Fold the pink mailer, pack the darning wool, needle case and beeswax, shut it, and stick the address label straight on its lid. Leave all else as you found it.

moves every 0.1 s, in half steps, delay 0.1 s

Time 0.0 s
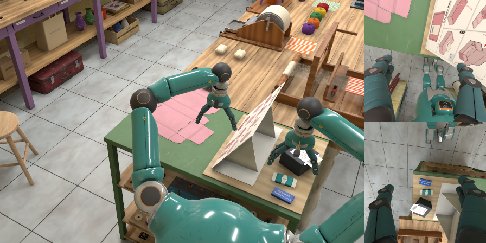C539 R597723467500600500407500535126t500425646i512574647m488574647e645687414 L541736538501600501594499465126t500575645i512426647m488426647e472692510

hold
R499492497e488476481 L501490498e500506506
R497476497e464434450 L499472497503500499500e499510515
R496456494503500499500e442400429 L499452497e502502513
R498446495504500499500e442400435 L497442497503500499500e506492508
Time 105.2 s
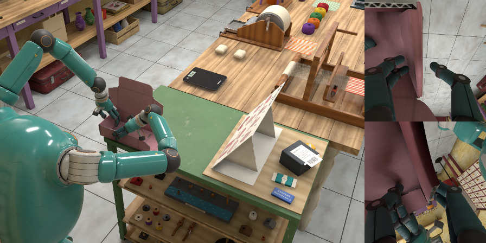C539 R433791579426567509457464417041t500446647i512502643m488506645e493753501 L421792612510598518414500550045t500517645i512451646m488459646e368677592

Lt500496500
Lt500496500
Lt500496500
Lt500496500
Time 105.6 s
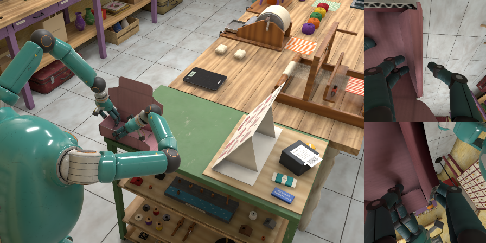C539 R433791579426567509457464417041t500446647i512502643m488506645e493753501 L421792612510598518414500550040t500512645i512451646m488459646e368677592

Lt500496500
Lt500496500
Lt500496500
Lt500495497i500507500m500506500
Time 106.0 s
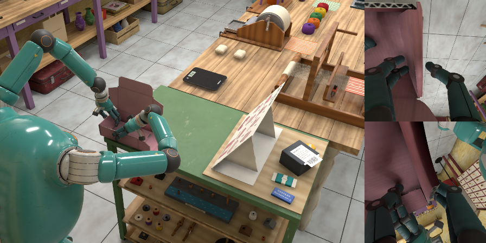C539 R433791579426567509457464417041t500446647i512502643m488506645e493753501 L421792612510598518414500550036t500508645i512451646m488459646e368677592

Lt500486492i500516500m500515499
Lt500478485i500524498m500523496
Lt500479486i500522497m500524495
L502500501t500479487i500519496m500523494
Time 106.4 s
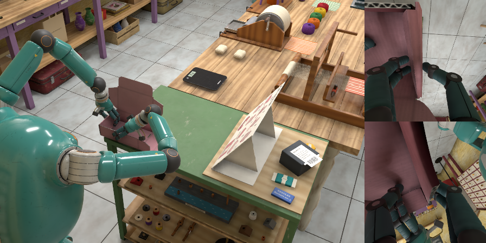C539 R433791579426567509457464417041t500446647i512502643m488506645e493753501 L420792613510598518414500550016t500499640i512465646m488467646e368678592

Lt500479488m500522494
hold
Li500517496m500522494
Lt500480487
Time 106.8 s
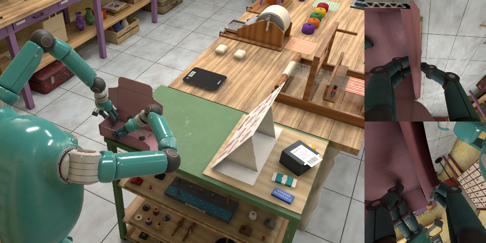C539 R433791579426567509457464417041t500446647i512502643m488506645e493753501 L420792613510598518414499550012t500496641i512467646m488469646e368678592

Lm500523494
R501530490483502500500
R498524487482502498500
R496516486480502495500
R495512484479502493500
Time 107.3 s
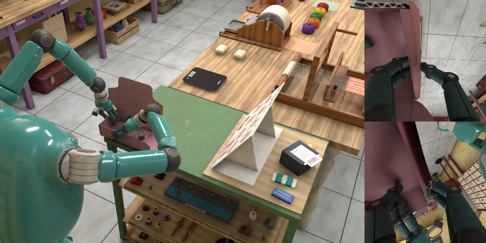C539 R432791578428569508455463418043t500443647i512502643m488503644e494752501 L420792613510598518414499550011t500496641i512467646m488468646e368678592

R495506484481502493500
R494502485483502494500i500499499m500503502
R489500488487502495500m500506503 L505498498500500500500t500482488m500524493
R485502488491504497500m500505502 L508500488500502500500
